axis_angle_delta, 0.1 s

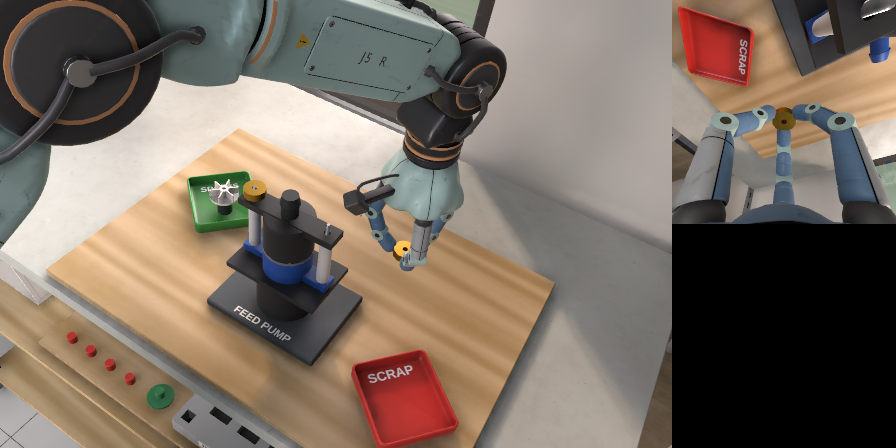R 493 -304 149, 0 0 -100, 89 45 0, 22, tips 0 -19 147, 17 9 146, -16 9 147. Camera -19 -392 689, 67 24 -71, 41 -91 9

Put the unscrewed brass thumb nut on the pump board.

position: 1.0 -1.6 -3.6; rotation: 0.00 -0.01 -1.00 26.1; gripper: 0.7; thumb: 0.0 0.9 -0.4; index: -0.9 -0.5 -0.4; middle: 1.0 -0.6 -0.5
